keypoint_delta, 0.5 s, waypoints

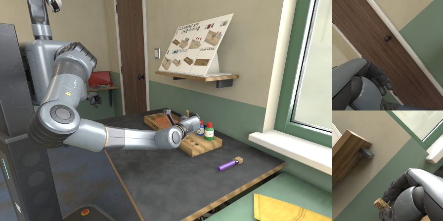R 97 263 776, -6 4 100, 100 -7 6, 6, tips 17 35 123, 24 58 124, 6 57 124, -13 42 57. L -493 324 1233, 12 86 49, -21 50 -84, 25, tips 17 -26 123, 25 -67 124, 6 -67 124, -14 -67 121. Camera 417, 0 29 96, 100 1 0

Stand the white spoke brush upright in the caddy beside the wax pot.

R500508501506499500494500499t503520492i499491497m500490495r500499501 L500500500501498504499502496t500500500i501499500m500500500r500500500
